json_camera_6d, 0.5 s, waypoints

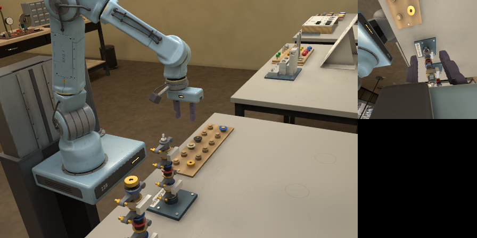R 2 -15 1022, 9 90 42, 86 14 -48, 42. Base. Camera 666, -9 -90 -43
{"arm": {"position": [0.002, -0.015, 1.022], "rotation": [0.495, -0.408, 0.767, 0.865, 0.144, -0.481], "gripper": 0.042}, "base": [0.000, 0.000, 0.000]}

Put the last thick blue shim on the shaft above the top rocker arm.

{"arm": {"position": [0.084, -0.017, 1.191], "rotation": [0.494, -0.416, 0.763, 0.865, 0.147, -0.480], "gripper": 0.042}, "base": [0.000, 0.000, 0.000]}
